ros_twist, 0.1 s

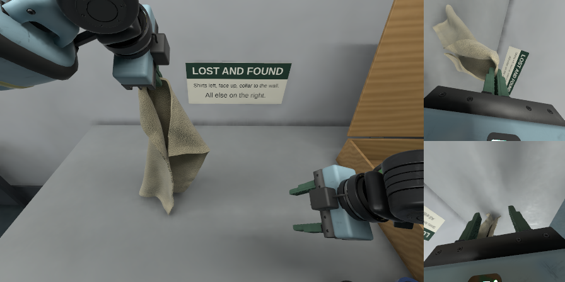R 373 -181 233, 38 34 -86, -92 8 -37, 61. L 533 112 448, 67 0 -74, 74 -1 67, 3. Base. Head 0 40. Camera 153 0 604, 77 0 -64, 0 -100 0

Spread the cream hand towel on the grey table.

right_twist: {linear: {x: 0.000, y: 0.000, z: 0.000}, angular: {x: 0.00, y: 0.00, z: 0.00}}
right_gripper: {position: 0.061}
left_twist: {linear: {x: 0.000, y: 0.000, z: 0.000}, angular: {x: 0.00, y: 0.00, z: 0.00}}
left_gripper: {position: 0.005}
cmd_vel: {linear: {x: -0.022, y: -0.134}, angular: {z: -0.03}}
head: {pan: 0.00, tilt: 0.00}
